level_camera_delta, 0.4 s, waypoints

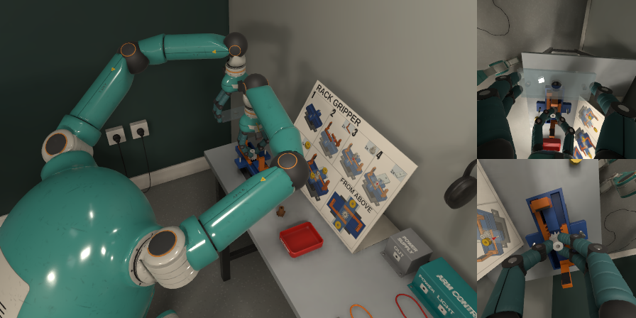R 43 856 970, -1 100 0, -98 -1 -20, 4, tips 0 -12 145, 12 10 146, -12 9 146. L -11 795 1091, 0 100 0, 91 1 42, 107, tips 0 62 146, 12 -62 147, -12 -62 147. Base. Camera 946, 0 68 74, 100 0 0

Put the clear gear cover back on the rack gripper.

R500511500500500500496t500508497i500492497m500493497 L500500500500500500485t500486502i500510501m500510501 B500500500
